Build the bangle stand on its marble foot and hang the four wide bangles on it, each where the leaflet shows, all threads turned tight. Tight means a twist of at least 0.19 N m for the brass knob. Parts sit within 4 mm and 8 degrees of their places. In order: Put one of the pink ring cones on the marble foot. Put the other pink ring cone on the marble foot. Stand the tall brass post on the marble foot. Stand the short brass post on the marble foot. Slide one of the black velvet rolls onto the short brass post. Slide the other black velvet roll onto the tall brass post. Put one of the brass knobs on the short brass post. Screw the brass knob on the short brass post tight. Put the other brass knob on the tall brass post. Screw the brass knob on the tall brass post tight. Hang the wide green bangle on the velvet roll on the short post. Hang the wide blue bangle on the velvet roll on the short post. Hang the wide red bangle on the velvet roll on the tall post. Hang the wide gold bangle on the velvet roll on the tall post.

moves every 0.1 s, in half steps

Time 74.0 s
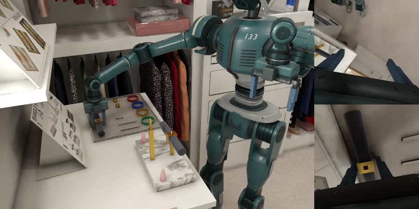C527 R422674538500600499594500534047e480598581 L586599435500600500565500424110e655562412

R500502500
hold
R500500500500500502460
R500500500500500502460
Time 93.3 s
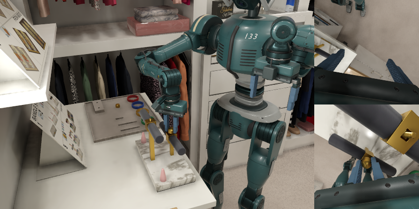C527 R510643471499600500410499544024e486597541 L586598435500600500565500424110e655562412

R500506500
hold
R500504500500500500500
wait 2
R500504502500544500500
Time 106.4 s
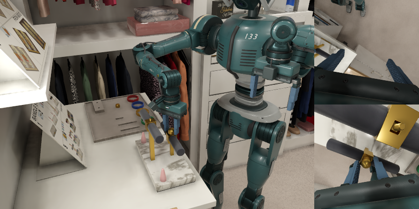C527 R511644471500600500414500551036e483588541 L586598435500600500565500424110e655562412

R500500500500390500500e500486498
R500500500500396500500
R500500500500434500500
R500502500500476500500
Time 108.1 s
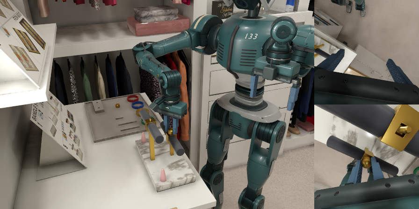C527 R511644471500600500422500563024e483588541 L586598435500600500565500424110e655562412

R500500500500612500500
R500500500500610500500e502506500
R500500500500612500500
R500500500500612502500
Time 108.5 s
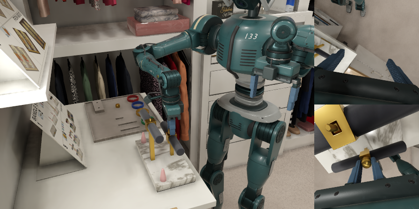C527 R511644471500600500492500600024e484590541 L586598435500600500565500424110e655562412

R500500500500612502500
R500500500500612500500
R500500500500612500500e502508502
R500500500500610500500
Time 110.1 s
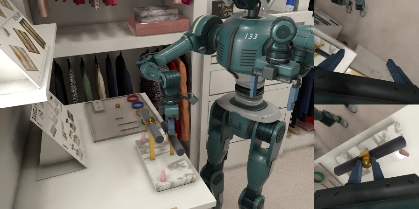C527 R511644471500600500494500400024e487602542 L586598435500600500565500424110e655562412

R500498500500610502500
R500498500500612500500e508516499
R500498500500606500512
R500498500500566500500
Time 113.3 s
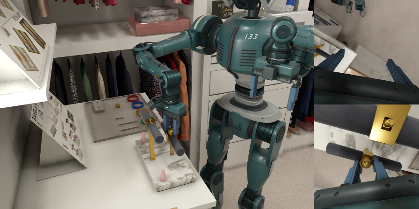C527 R511644471499600500421500561036e483588541 L586598435500600500565500424110e655562412

R500500500500388500500
R500500500500390500500
R500500500500396500500
R500500500502434500500
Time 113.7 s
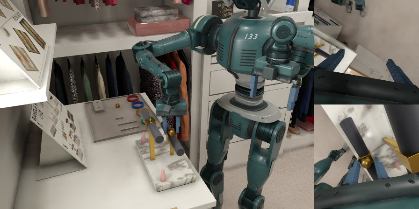C527 R511644471499600500401499489036e483586541 L586598435500600500565500424110e655562412

R500502500
R500502500500496500500
hold
hold
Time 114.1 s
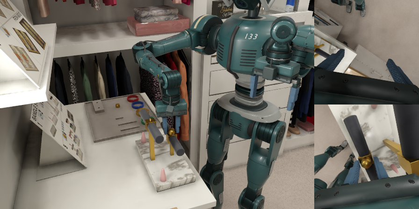C527 R511645471499600500401499484036e483586541 L586598435500600500565500424110e655562412

R500500500500500500464
hold
hold
hold
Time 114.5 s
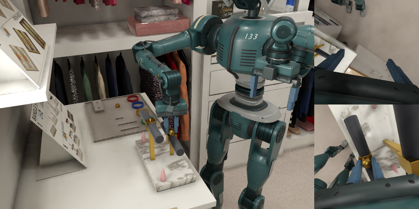C527 R511645471499600500401499484024e483586541 L586598435500600500565500424110e655562412

hold
hold
R500500500500546500500
R500500500500592500500e502502500
R500500500500610500500
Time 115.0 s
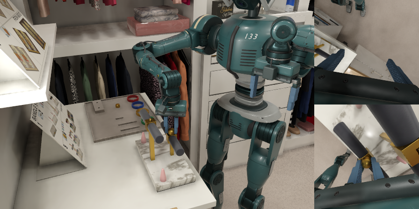C527 R511645471500600500404500527024e483587541 L586598435500600500565500424110e655562412

R500500500500610500500
R500500500500610500500
R500500500500610500500e500508502
R500500500500610500500
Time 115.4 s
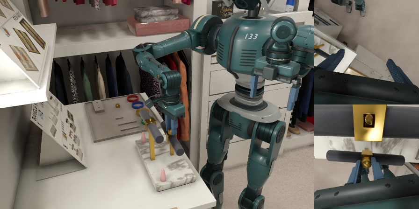C527 R511645471500600500453500588024e484589541 L586598435500600500565500424110e655562412

R500500500500612502500
R498500500500612502500
R500500500500612500500e502506500
R500500500500610500500
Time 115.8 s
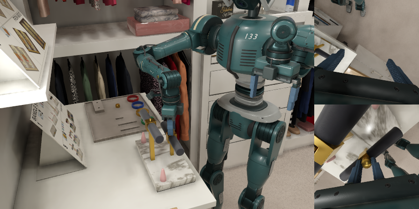C527 R511645471500600500533500594024e484591541 L586598435500600500565500424110e655562412

R500500500500612500500
R500500500500610500500
R500498500500612500500
R500498500500612502500e502508500
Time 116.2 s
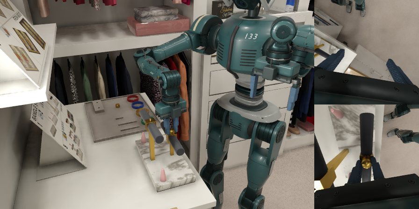C527 R511645471501600500592500540024e485594541 L586598435500600500565500424110e655562412

R500498500500610502500
R500498500500610500500
R498498500500612500500
R498498500500612500500e504510499
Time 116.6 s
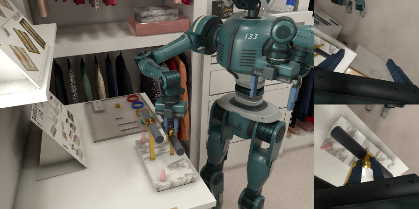C527 R511645471501600500592499461024e485597542 L586598435500600500565500424110e655562412

R500498500500612500500
R500498500500610502500
R500498500500610502500
R500498500500612500500
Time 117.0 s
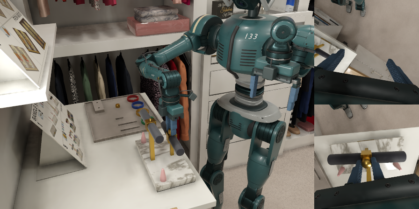C527 R511645471500600499534499406024e487600542 L586598435500600500565500424110e655562412

R500498500500612500500e506514499
R500498500500610500500
R500498500500610500500
R500498500500612500500
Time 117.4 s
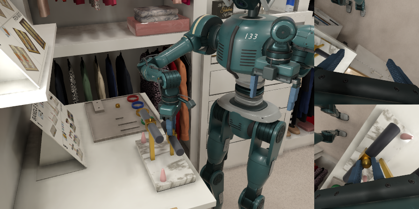C527 R510645471500600499454500411024e488604542 L586598435500600500565500424110e655562412

R500498500500602500512e508514497
R500498500500564500500
R502498500500526500500
hold
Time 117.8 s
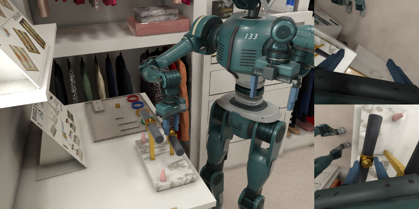C527 R511644471500600499423500436036e489607541 L586598435500600500565500424110e655562412

R500502500500492500500
R500502500500454500500
R500500500500414500500
R500500500500394500500
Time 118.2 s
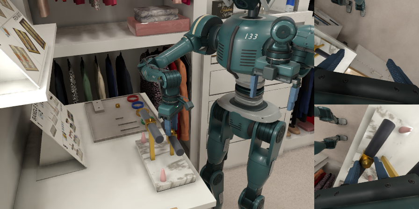C527 R511644471500600499457499410036e489605541 L586598435500600500565500424110e655562412

R500500500500390500500
R498500502500388500500e490474502
R500500502500390500500
R500500500500388500500
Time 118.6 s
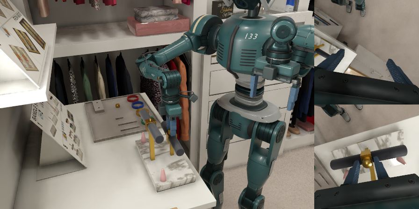C527 R511645471500600500536500407036e487600542 L586598435500600500565500424110e655562412

R500500500500388500500
R498500500500390500500
R500500500500390500500
R500500500500390500500e494480499
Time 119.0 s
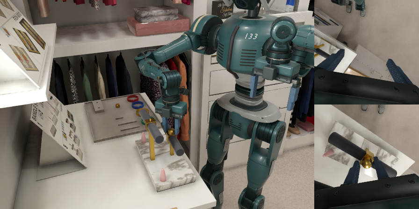C527 R511645471500600500593500463036e486598542 L586598435500600500565500424110e655562412

R500498500500388500500
R500500500500390500500
R500500500500390500500
R500500500500388500500
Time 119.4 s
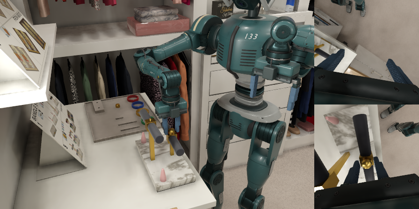C527 R511645471500600500591500542036e485594541 L586598435500600500565500424110e655562412

R500500500500390500500
R500500500500388500500e498482498
R500500500500388500500
R500500500500390500500
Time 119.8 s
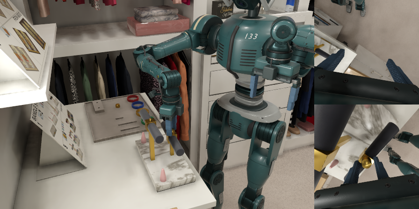C527 R511645471500600500530500595036e484591541 L586598435500600500565500424110e655562412

R498500500500390500500
R500500500500390500500
R500500500500390500500
R500500500500388500500e498484498
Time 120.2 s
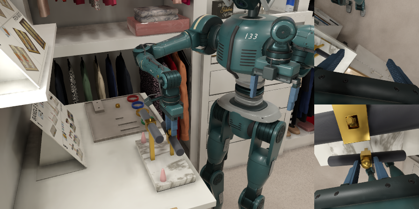C527 R511645471500600500452500588036e484589541 L586598435500600500565500424110e655562412

R500500500500390500500
R500500500500388500500
R500500500500390500500
R500498500500388500500
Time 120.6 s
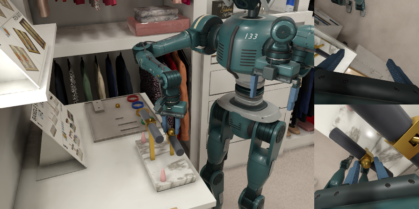C527 R511645471499600500403499524036e483587541 L586598435500600500565500424110e655562412

R500500500500396500500
R500502500500434500500
hold
hold
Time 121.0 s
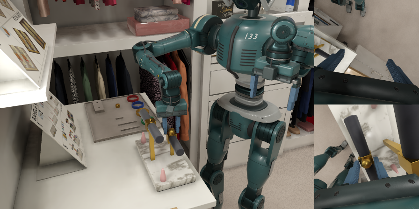C527 R511645471499600500401499485036e483586541 L586598435500600500565500424110e655562412

hold
R500500500500500500464
hold
hold
hold
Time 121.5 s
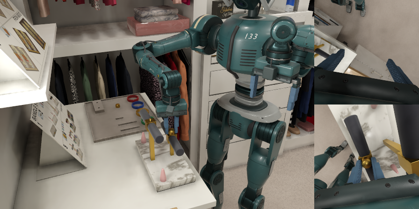C527 R511645471499600500401499485025e483586541 L586598435500600500565500424110e655562412

hold
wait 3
R500500500500544500500e500498500
R500500500500588500500
R500500500500606500500
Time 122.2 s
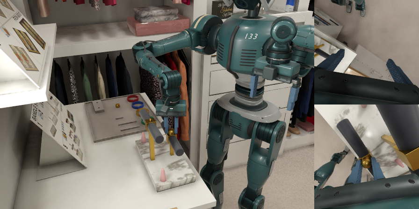C527 R511645471499600500401499516024e483586541 L586598435500600500565500424110e655562412

R500500500500608500500
R500500500500608500500e500504502
R500500500500608500500
R500500500500608500500
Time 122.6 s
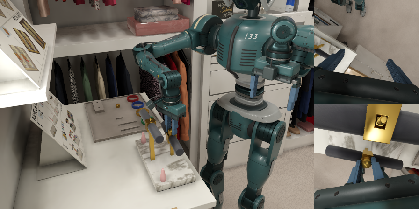C527 R511645471500600500442500581024e484588541 L586598435500600500565500424110e655562412

R500500500500608500500
R500500500500608502500
R498500500500610502500e500506502
R498500500500608500500
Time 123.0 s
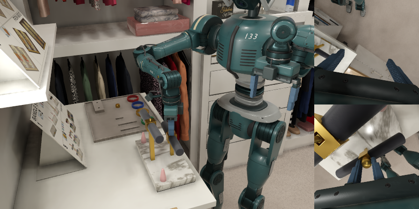C527 R511645471500600500518500598024e484591541 L586598435500600500565500424110e655562412

R498500500500602500500
R500500500500578500500
R500500500500548502500
R500500500500536502500
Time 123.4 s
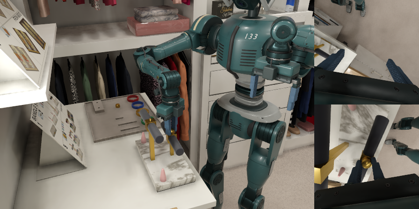C527 R511645471500600500569500573024e484593541 L586598435500600500565500424110e655562412

R500500500500532500500
R500500500500532500500
R500500500500532500500
R500500500500532500500
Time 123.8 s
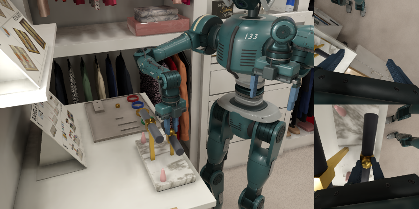C527 R511645471500600500584500554024e485594541 L586598435500600500565500424110e655562412

R500500500500532500500e500496500
R500500500500532500500
R500500500500532500500
R500500500500532500500
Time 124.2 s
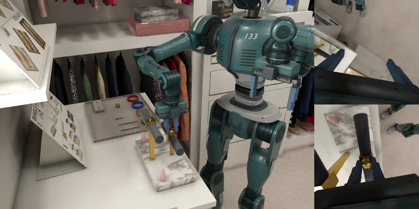C527 R511645471501600500595499533024e485594541 L586598435500600500565500424110e655562412

R500500500500532500500
R500500500500532502500
R500500500500532502500
R500500500500532500500
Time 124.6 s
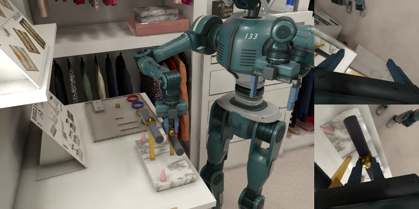C527 R511645471500600500600500509024e485595541 L586598435500600500565500424110e655562412

R498500500500532500500
R500500500500532500500
R500500500500532502500
R500500500498532502500
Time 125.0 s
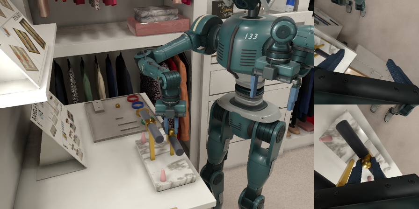C527 R511645471500600500599500486024e485596541 L586598435500600500565500424110e655562412

R500500500498532500500
R500500500500524500500
R500500500500516500500
R500500500500492500500
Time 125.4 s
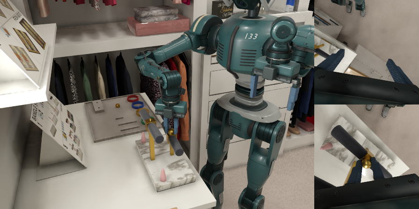C527 R511645471500600500595500469024e485597541 L586598435500600500565500424110e655562412

hold
hold
hold
hold
R500496500500516500500
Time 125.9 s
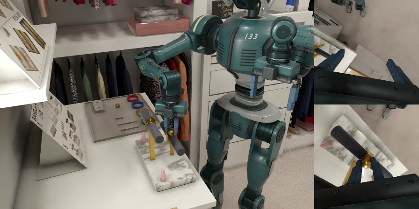C527 R511645471500600500597500474024e485597541 L586598435500600500565500424110e655562412

R500496500500530500500
R500496500500522500500
hold
hold
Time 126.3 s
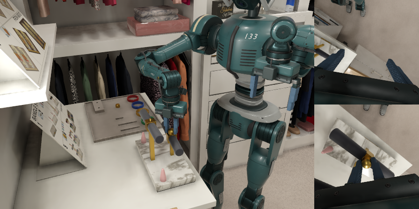C527 R511645471500600500592500461024e486597541 L586598435500600500565500424110e655562412

R500496500500512500500
R500496500500522500500
hold
R500496500500506500500
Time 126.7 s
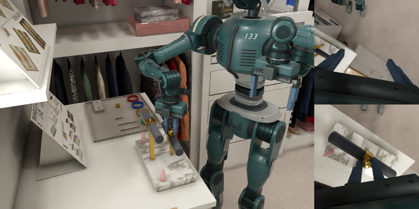C527 R511645471500600500588500453024e486598541 L586598435500600500565500424110e655562412

hold
hold
R500496500498512500500
R500496500498522500500
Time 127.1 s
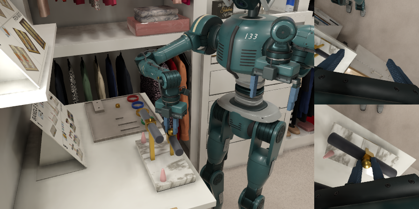C527 R511645471500600499585499448024e486598542 L586598435500600500565500424110e655562412

R500496500500518500500
hold
hold
R500496500500490500500
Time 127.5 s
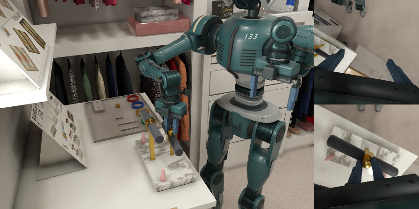C527 R511645471500600499583499444024e486599542 L586598435500600500565500424110e655562412

R500496500500478500513
R500498500500482500500
hold
hold
hold
